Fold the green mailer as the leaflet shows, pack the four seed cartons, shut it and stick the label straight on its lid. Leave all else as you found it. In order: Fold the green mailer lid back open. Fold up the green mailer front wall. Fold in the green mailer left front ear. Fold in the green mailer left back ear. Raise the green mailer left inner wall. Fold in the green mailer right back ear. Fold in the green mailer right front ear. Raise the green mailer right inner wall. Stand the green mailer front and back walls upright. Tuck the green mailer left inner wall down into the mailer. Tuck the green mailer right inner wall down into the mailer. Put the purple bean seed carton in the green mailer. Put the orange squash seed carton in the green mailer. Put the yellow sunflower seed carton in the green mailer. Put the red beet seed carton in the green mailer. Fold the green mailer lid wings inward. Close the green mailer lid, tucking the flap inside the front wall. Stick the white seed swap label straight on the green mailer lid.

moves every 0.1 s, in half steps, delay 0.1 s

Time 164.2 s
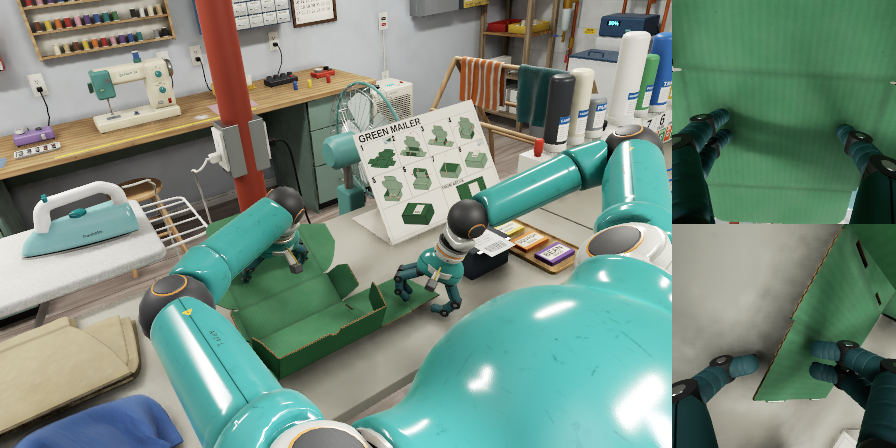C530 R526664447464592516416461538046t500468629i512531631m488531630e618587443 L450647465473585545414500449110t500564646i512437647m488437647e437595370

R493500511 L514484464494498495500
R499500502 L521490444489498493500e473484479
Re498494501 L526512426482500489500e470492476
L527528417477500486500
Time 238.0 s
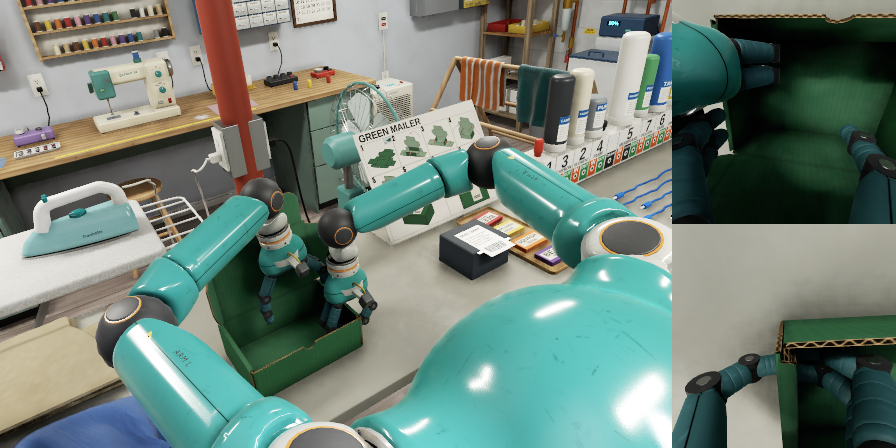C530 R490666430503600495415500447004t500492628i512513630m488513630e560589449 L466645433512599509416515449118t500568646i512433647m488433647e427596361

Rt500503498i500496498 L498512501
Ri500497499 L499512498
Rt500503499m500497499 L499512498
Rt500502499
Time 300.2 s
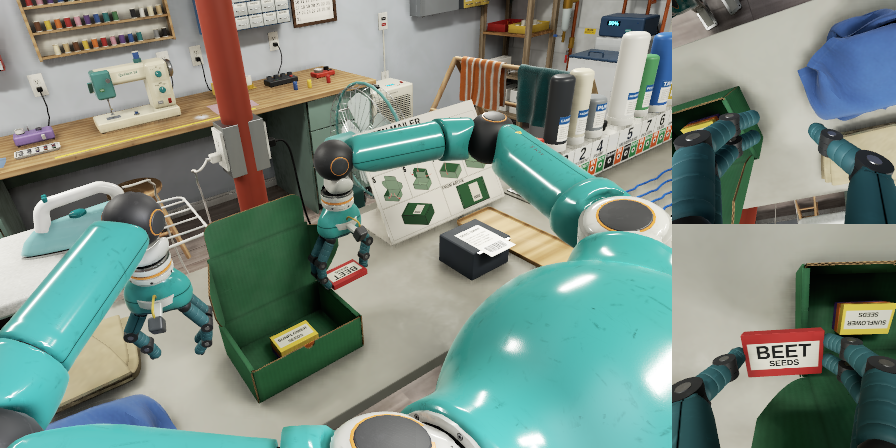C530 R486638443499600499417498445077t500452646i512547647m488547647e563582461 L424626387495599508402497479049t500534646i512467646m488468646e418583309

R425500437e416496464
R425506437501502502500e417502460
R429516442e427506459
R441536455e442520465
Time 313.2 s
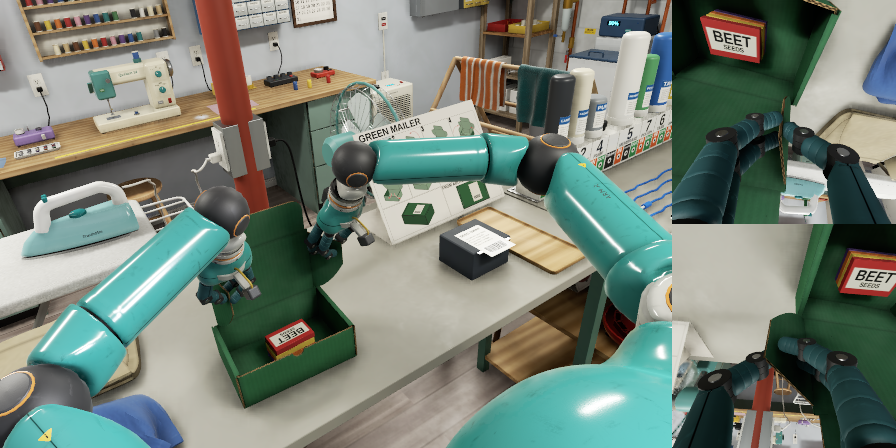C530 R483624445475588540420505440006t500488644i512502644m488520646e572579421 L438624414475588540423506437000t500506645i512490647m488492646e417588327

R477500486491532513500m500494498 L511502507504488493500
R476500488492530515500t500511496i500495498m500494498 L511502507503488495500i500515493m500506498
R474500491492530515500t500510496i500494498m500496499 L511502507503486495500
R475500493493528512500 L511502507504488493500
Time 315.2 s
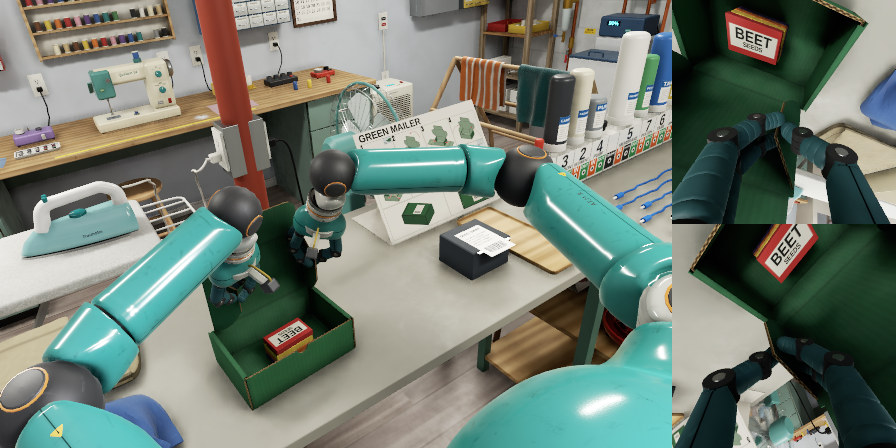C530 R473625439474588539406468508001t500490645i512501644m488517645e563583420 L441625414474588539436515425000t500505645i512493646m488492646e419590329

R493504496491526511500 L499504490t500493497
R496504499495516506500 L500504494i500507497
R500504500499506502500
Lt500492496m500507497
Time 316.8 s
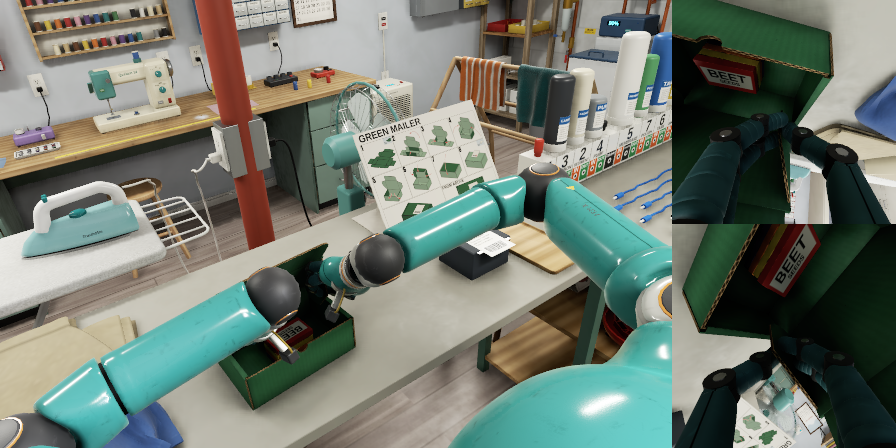C530 R479636429456563564419442502000t500491644i512501645m488516646e573593422 L446638401462574555426512434000t500505645i512496645m488492645e413598320

R505538496520496503500 L498536488516510525500e495520491
R505536496518496503500 L497534488513508523500
R501524498510496499500 L498520494508506514500
R498512501501498498500 L499508498
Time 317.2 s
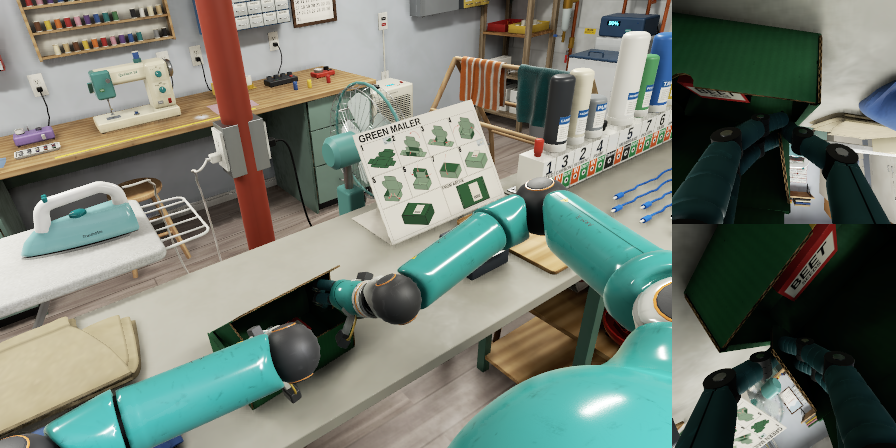C530 R480642428451550571422439489000t500491645i512501645m488516646e573599422 L446645398454559566420505440000t500505645i512496645m488492645e412603318

R498508501 Lt500488494m500511495
hold
Lt500491496i500504498m500508497
R498506501 Lt500497498i500501499m500503499
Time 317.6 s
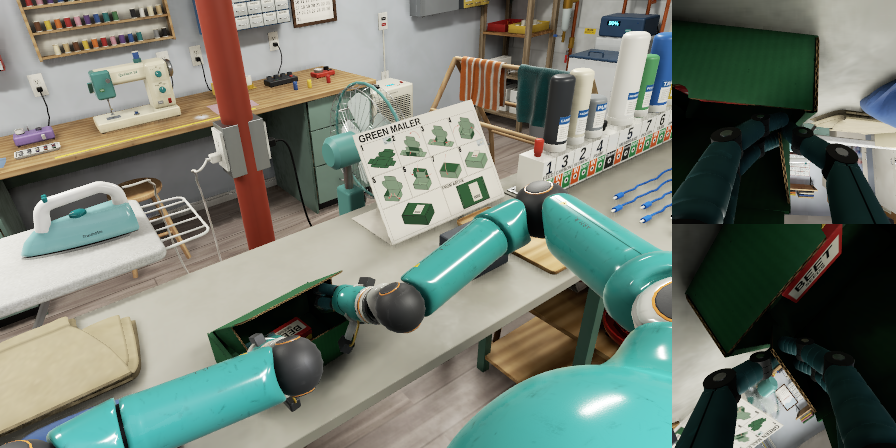C530 R480643428450548572422439487000t500491645i512501645m488516646e574600422 L446646398454557568419504441000t500506645i512496645m488492645e412604317

Lt500501500i500499500m500499500
Lt500502500i500498500m500498500
Lt500503500i500496500m500497500
Lt500504500i500495500m500496500
Rt500507497 Lt500511500i500489501m500490501
Lm500493501
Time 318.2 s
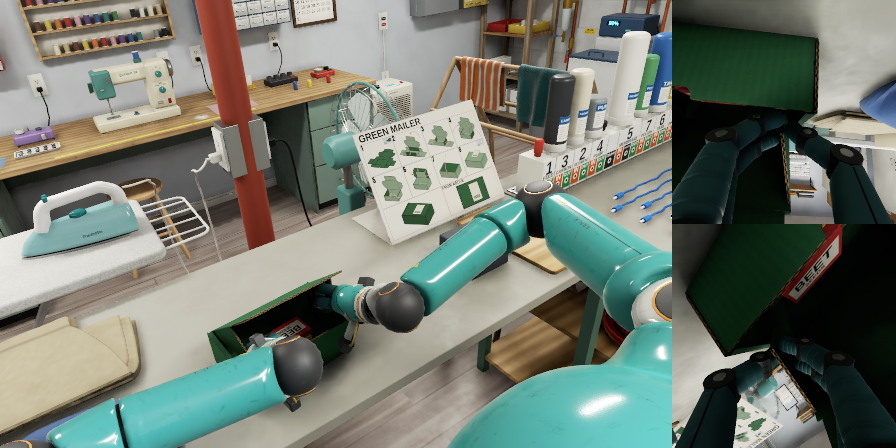C530 R480643428450548572422439487000t500491645i512501645m488516646e573600422 L446646398454557568419504441003t500510646i512492645m488488646e412604317

Li500492501m500496501
hold
hold
hold
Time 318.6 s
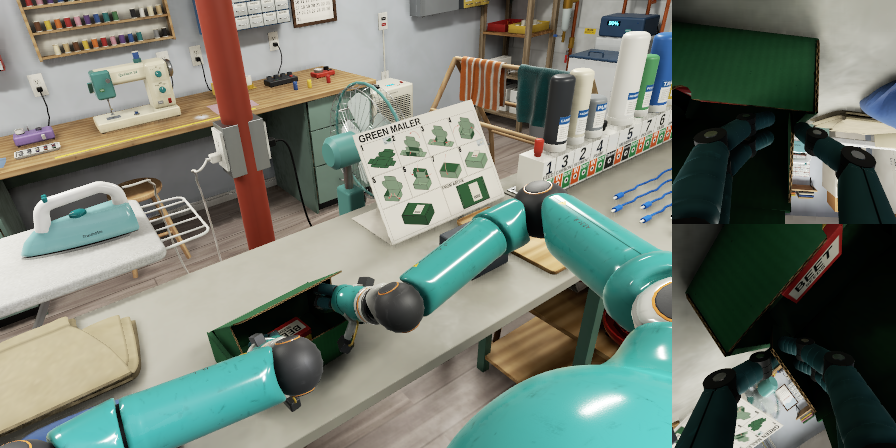C530 R480643427450548572422439487000t500491645i512501645m488516646e573600422 L446646398454557568419505441019t500519646i512482646m488482647e412604317

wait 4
L500500500
L503492489
L505484475
L505480469
L500480466
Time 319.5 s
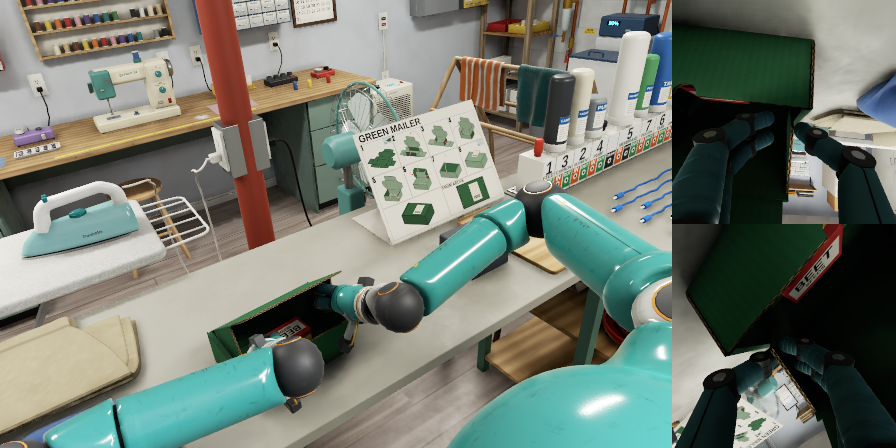C530 R480643427450548572422439487000t500491645i512501645m488516646e573600422 L447644395454557568419505441020t500519646i512482646m488482647e411603316

L472484456
L442490446498500499500
L441490461493508492500e465458404
L455486488491516484500
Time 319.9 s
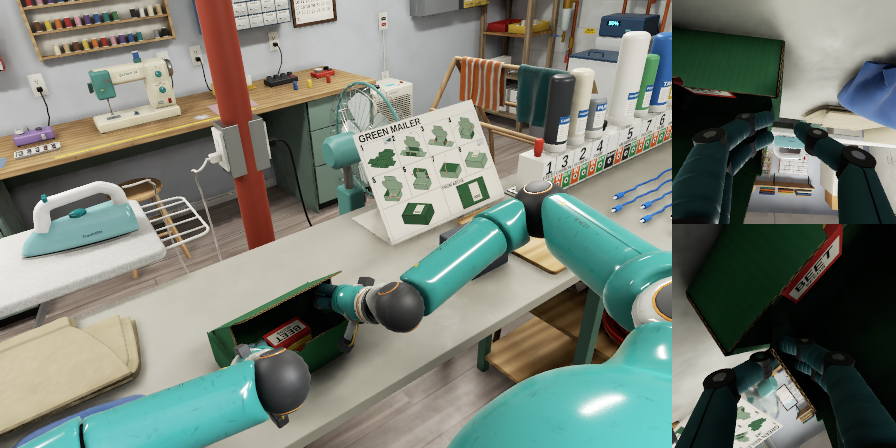C530 R480643428450548572422439487000t500491645i512501645m488516646e573600422 L441640386454558567419505441020t500519646i512482646m488482647e406599306

L466482504489520478500
L467482510487524477500
L468478512487524477500
L470478511487524477500
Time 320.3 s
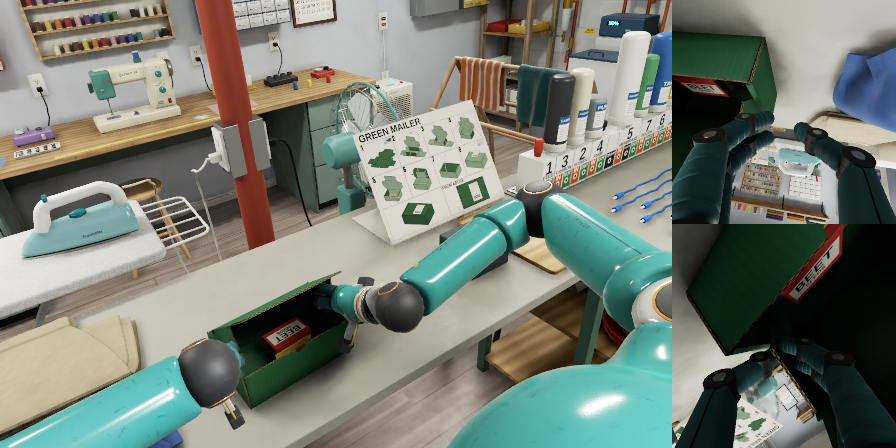C530 R480643427450548572422439487000t500491645i512501645m488516646e573600422 L433637385473569567413512453020t500519646i512482646m488482647e402589288

L470480513487524477500
L469482514487524477500
L469482514487524477500
L470482513486524475500
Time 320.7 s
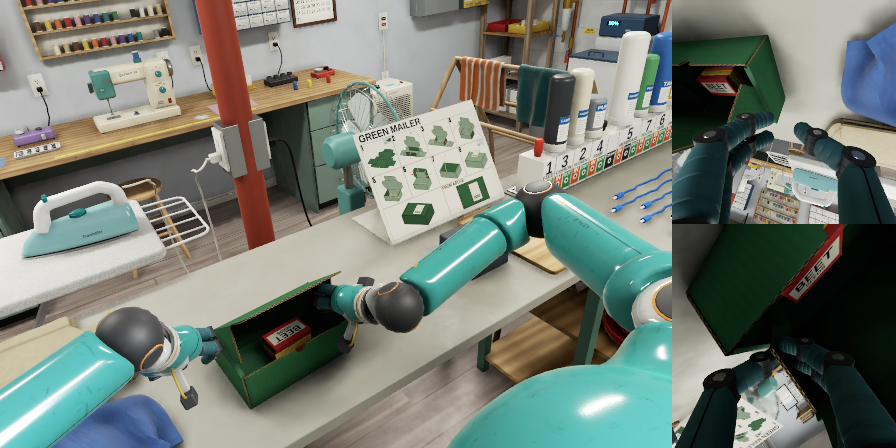C530 R480643427450548572422439487000t500491645i512501645m488516646e573600422 L427633387497578562409524467020t500519646i512482646m488482647e402583281

L472482512486524475500
Rm500496499 L475484516489524476500
L488494531501522477500
L503502545513520475500e500530535
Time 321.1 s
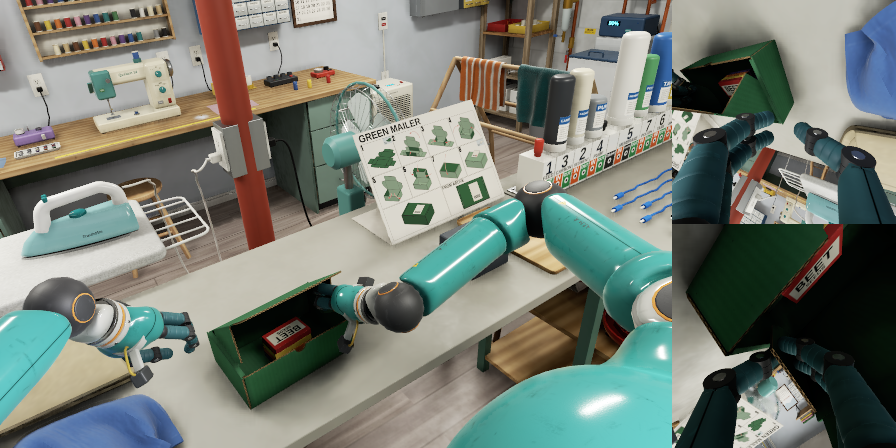C530 R480643427450549572422439487000t500491645i512501645m488516646e573600422 L421629390522582553410538479020t500519646i512482646m488482647e402584284

L507506552518518476500e502534535
L507506552520518475500
L506506555520518475500
L505508553520516475500
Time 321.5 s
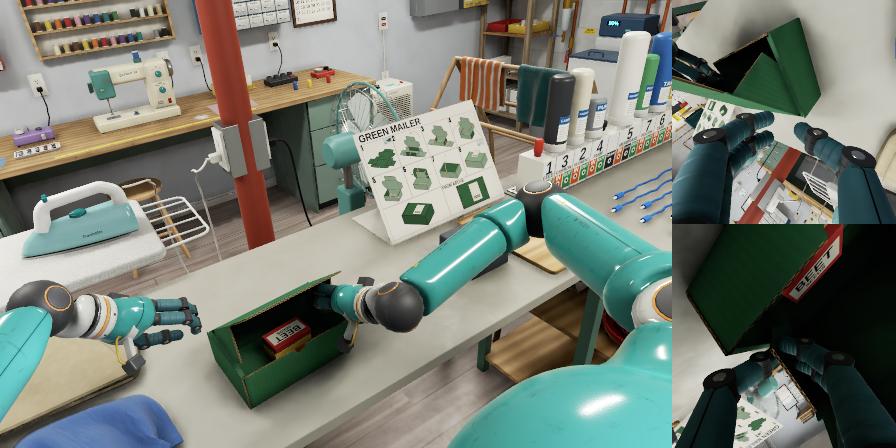C530 R480643428450549572422439487001t500491645i512501645m488516646e573600422 L423629400545569557417556498020t500519646i512482646m488482647e403592293

L507506552520516477500
L512508553518516478500
L528510560512512484500
L547512565508506491500e530520566
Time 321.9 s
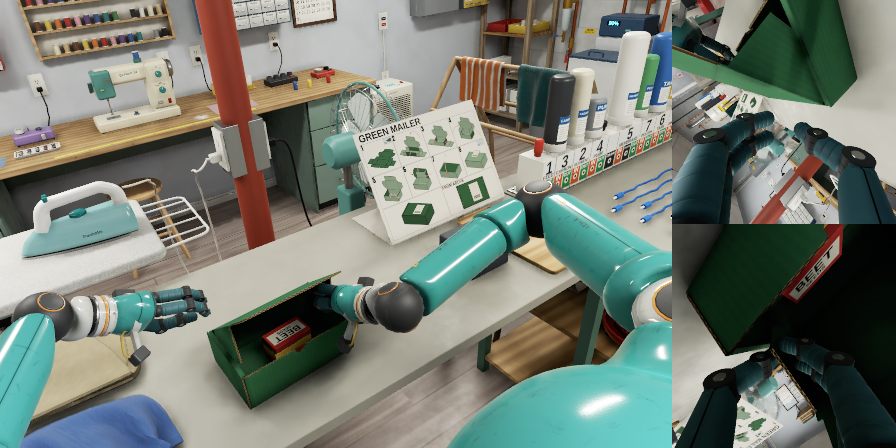C530 R480643428450549572422439487001t500491645i512501645m488516646e573600422 L425630412563550559430569517020t500519646i512482646m488482647e406604306

L560510570503502497500e531508562
L561512565e532504557
L539508541
L512502513
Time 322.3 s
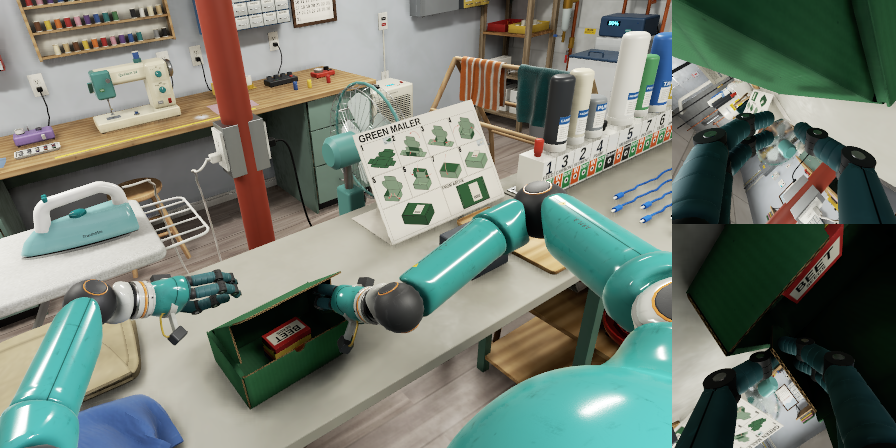C530 R480643427450549572422439487001t500491645i512501645m488516646e573600422 L437633426567546558433571521020t500519646i512482646m488482647e414607320

hold
hold
Rt500509496i500484490m500493498 L499500498502500499500t500504500i500496500m500496500
Rt500516492i500479486m500488496 L499502498502502501500t500513500i500488500m500488500
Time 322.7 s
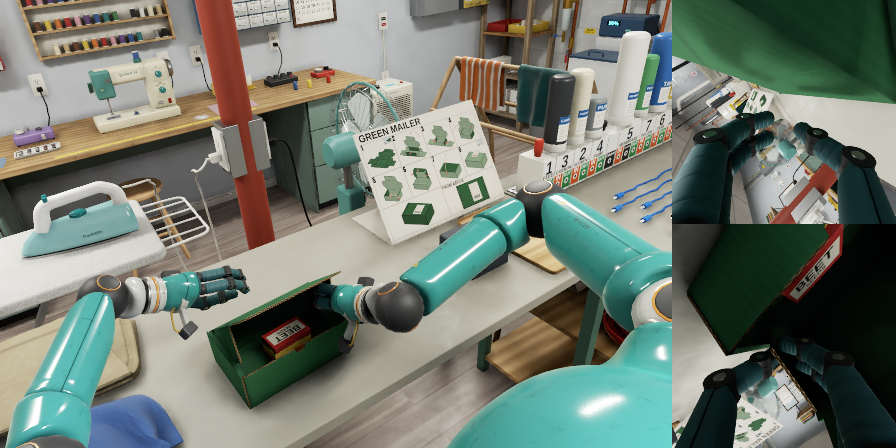C530 R480643428450549572422439487001t500491645i512501645m488516646e573600422 L438633428567546558433571521020t500519646i512482646m488482647e414607321

Rt500517491i500478485m500487495 L497502497502502501500t500520500i500480500m500480500
Rt500518491i500477485m500486495 L497502497502502501500t500525500i500475500m500475500
L497502497503502503500t500526500i500473500m500473500
L499500498t500521500i500478500m500478500
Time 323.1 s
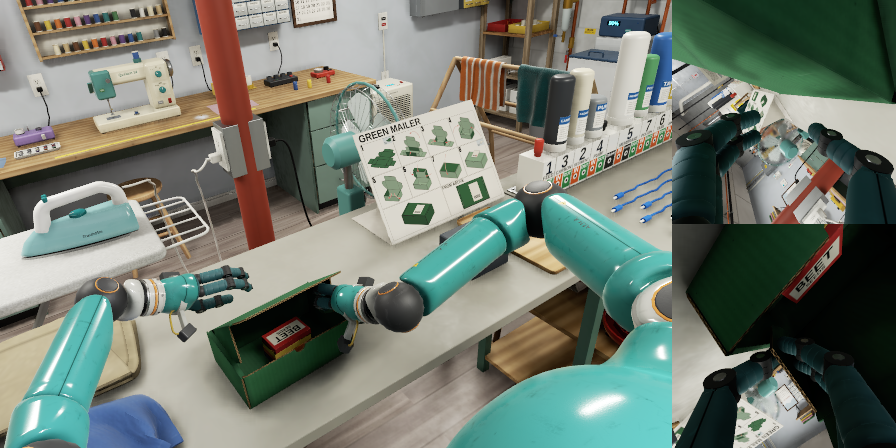C530 R480643428450548572422439487000t500491644i512501644m488515646e573600422 L438633427567545558433570523056t500538646i512464647m488464647e414608320

L499502498502500501500t500513499m500486499
L500506500
L501508502
L503508503
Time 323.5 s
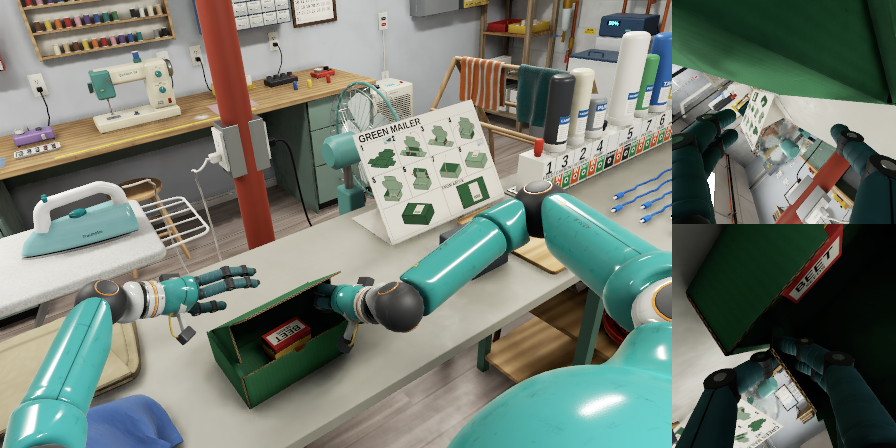C530 R480643428450549572422439487000t500492644i512501644m488515646e573600422 L438634427567545559432569525098t500558646i512443647m488443647e414608319

L503508503
L503506503
Ri500476484 L501506504
L501508502
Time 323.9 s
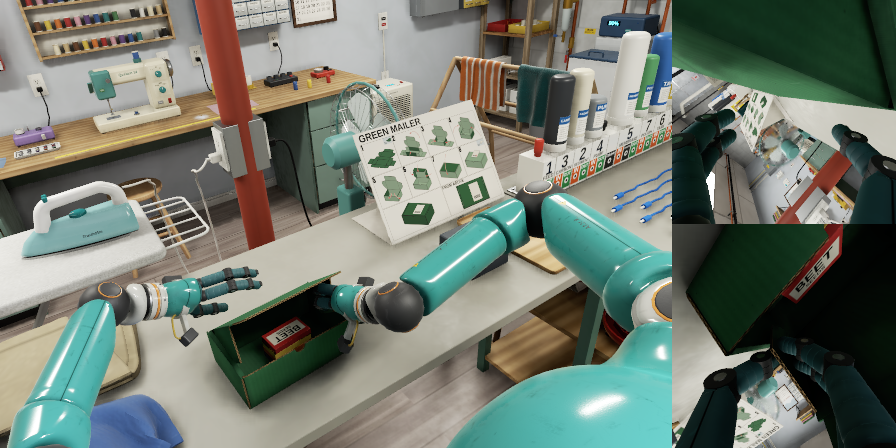C530 R480643428450549572422439487000t500492644i512501644m488515646e573600422 L439635427567545559432569525099t500559645i512443647m488442647e414609320

L502508501
L503506503
L503506503
L501508502
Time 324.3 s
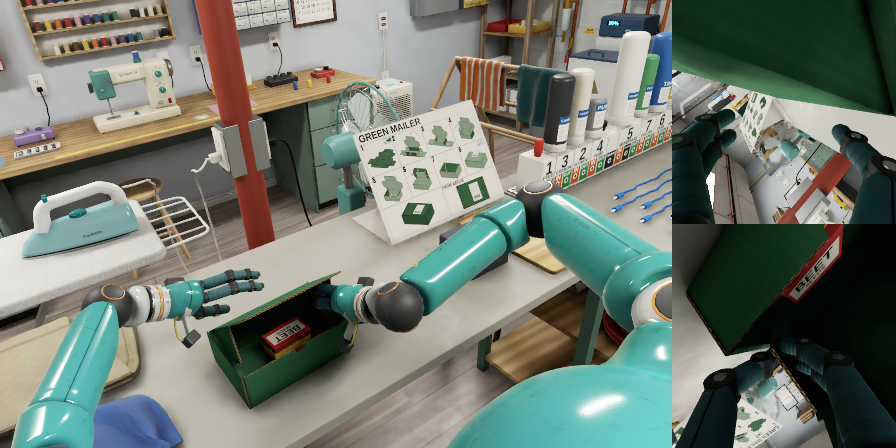C530 R480643428450549572422439487000t500492644i512501644m488515646e573600422 L439637428567545559432569525100t500559645i512443647m488442646e414610320

L501508502
L503506503
L503506503
L502508501
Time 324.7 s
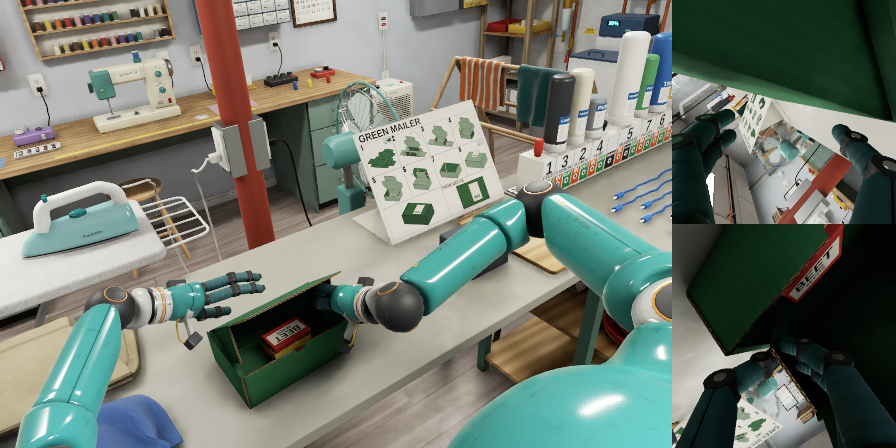C530 R480643428450549572422439487000t500492644i512501644m488515646e573600422 L440638428567545559432569525100t500559645i512443647m488442646e415611321

L502508501
Rt500517492i500475483 L503506503
L503506503
L503508503
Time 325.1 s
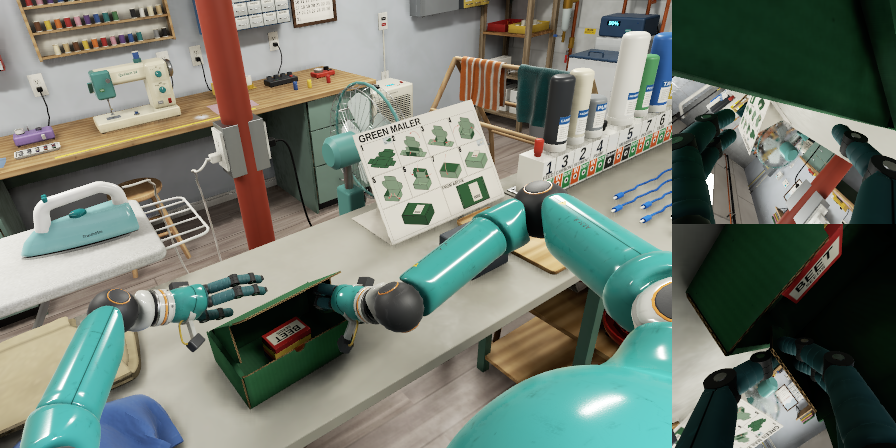C530 R480643428450549572422439487000t500491644i512501644m488515646e573600422 L440639428567545559432569525100t500559645i512443647m488442646e415612321

L502508501
L501506502
L502508499
L507510494
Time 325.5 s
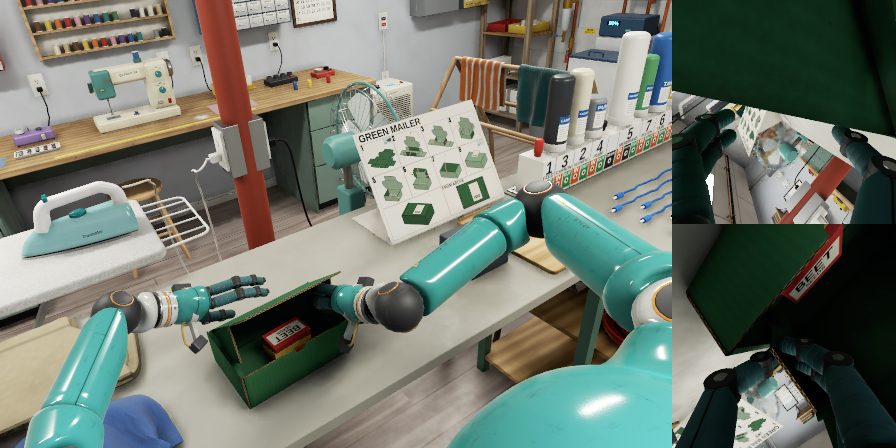C530 R480643428450549572422439487000t500491645i512500644m488515646e573600422 L441641429567545559432569525100t500559645i512443647m488442646e416612321

L507512489
Rt500513494i500481487m500490497 L505510490
Rt500504498i500493496m500497499 L505506494
Rt500499500i500501500m500501500
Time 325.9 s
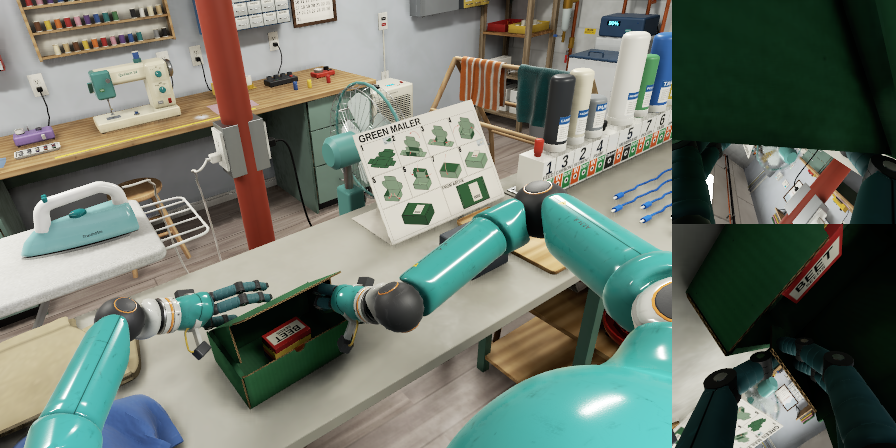C530 R480643428450549572422439487000t500491645i512501644m488515646e573600422 L442643427567545559432569525100t500559645i512443647m488442646e415614319

Rt500498500i500502500m500502500
Rt500497500i500503500m500503500
Rt500496500i500503500m500503500
Rt500490500i500514501m500509500
